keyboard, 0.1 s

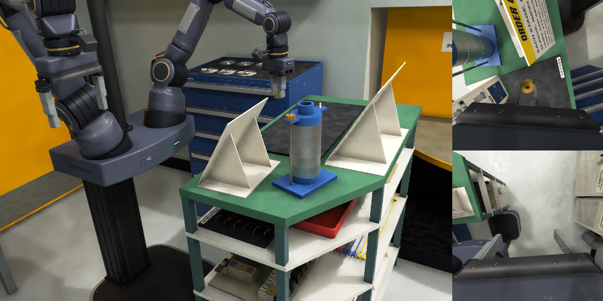R -323 236 757, 0 100 0, -54 0 -84, 110. L 147 368 1238, 0 100 0, -53 0 85, 27. Base. Camera 1453, -3 42 91, 100 7 0

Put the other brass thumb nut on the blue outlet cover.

L> d8 r11 s11 q7 x27
